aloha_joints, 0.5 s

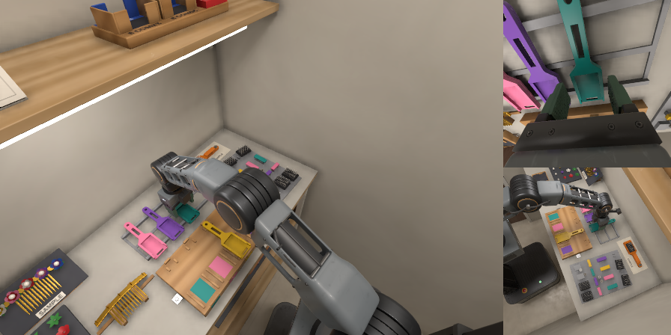R joints 16 61 59 0 60 -8, 640 -164 51, 1 0 -100, -14 -99 0, 63. Torso joints 493. Base. Camera 210 162 759, 30 -61 -73, -89 -45 1
[0.275, 1.070, 1.024, -0.001, 1.039, -0.137, 0.67, 0.493, 0.000, 0.000, 0.000]

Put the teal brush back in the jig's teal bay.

[0.276, 1.093, 1.024, -0.001, 1.015, -0.138, 0.67, 0.493, 0.000, 0.000, 0.000]
